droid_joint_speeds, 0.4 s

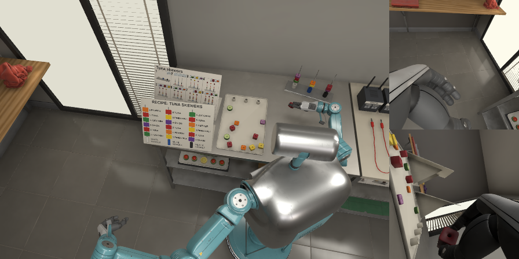R joints 4 27 36 91 104 -77 -109, 458 -409 118, 78 25 -57, 17 79 59, 13, tips 15 26 124, 15 63 126, 6 45 63. L joints 110 115 -68 70 102 -96 36, 218 684 340, 37 -64 -67, -52 -74 42, 36, tips 15 -21 125, 21 -72 126, 4 -72 125. Torso joints 353. Base. Camera -176 470 1433, 49 -19 -85, -45 -89 -6

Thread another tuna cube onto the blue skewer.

[-0.03, 0.03, 0.12, 0.12, -0.16, 0.36, 0.76, 1.00, 0.000, 0.000, 0.000, 0.000, 0.000, 0.000, 0.000, 0.000, 0.000, 0.00, 0.00, 0.00, 0.00, 0.00, 0.00, 0.00, 0.63, 0.000, 0.000, 0.000, 0.000, 0.000, 0.000, 0.000, 0.000, 0.000, 0.000, 0.000, 0.000, 0.000]
